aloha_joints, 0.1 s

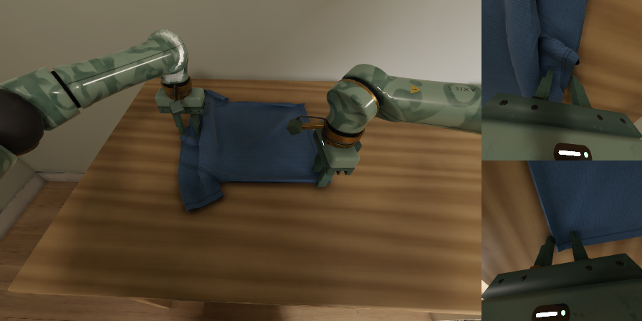R joints 109 40 -99 109 -121 100 -56, 511 -168 814, -1 0 -100, 100 6 -1, 32. L joints 101 25 -86 66 120 -108 76, 655 174 813, 0 -1 -100, 0 100 -1, 34. Torso joints 174. Base. Head 3 50. Camera 221 4 1201, 64 3 -77, 5 -100 0
[1.769, 0.428, -1.495, 1.151, 2.091, -1.890, 1.324, 0.31, 1.911, 0.705, -1.720, 1.898, -2.105, 1.747, -0.979, 0.29, 0.174, 0.000, 0.000, 0.000, 0.051, 0.872]

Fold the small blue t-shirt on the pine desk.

[1.768, 0.426, -1.495, 1.147, 2.089, -1.890, 1.322, 0.31, 1.906, 0.703, -1.722, 1.894, -2.103, 1.745, -0.982, 0.29, 0.174, 0.000, 0.000, 0.000, 0.048, 0.870]
